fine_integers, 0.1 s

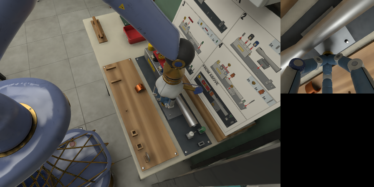R 530 -150 32, 0 -1 -100, -99 -17 0, 0, tips 0 -7 145, 7 3 145, -6 4 145. Base. Camera 278 -332 593, 29 40 -87, 82 -57 2
52978,-15039,3198,24011,-20216,71,0,0,-744,14450,660,338,14458,-609,367,14455,0,0,0

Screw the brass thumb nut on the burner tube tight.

53022,-15132,3683,25075,-18879,65,0,0,-851,14507,559,337,14459,-611,365,14456,-4,0,0
